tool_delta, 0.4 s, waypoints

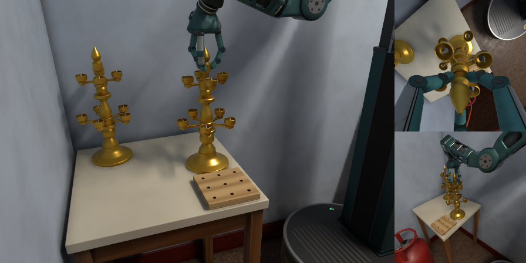R 17 193 920, 0 100 -1, 70 0 -71, 25, tips 0 -21 151, 17 10 151, -18 11 152. Base. Camera 1252, -1 41 91, 100 3 0

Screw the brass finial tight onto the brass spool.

R501499502501500553485t500520490i476486484m526484483 B500500500
